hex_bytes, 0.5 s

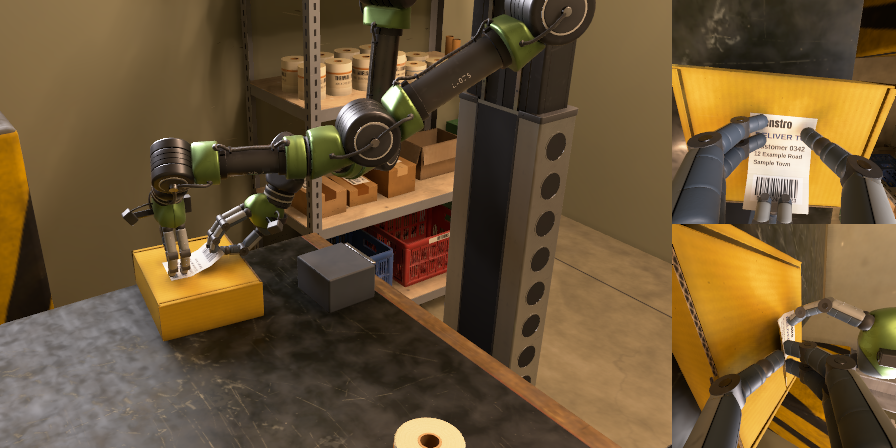R -235 654 1236, -81 47 -36, -41 -88 -23, 0, tips 0 -7 145, 12 7 146, -12 6 147. L -313 669 1203, -1 100 0, -43 0 90, 36, tips 0 27 145, 12 -26 147, -12 -26 146. Base. Camera 1612, 0 44 90, 100 0 0

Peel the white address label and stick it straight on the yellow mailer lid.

7F98327FE800800800FF880079282580085A82180086D827801800804800800800B65800800800800800800800800800800800800
